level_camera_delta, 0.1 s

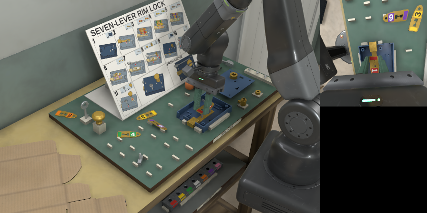R 146 806 1045, -8 98 -18, -72 7 69, 27. Base. Camera 1694, 1 61 79, 100 -2 0

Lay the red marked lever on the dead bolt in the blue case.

R500507501500499500473 B500500500
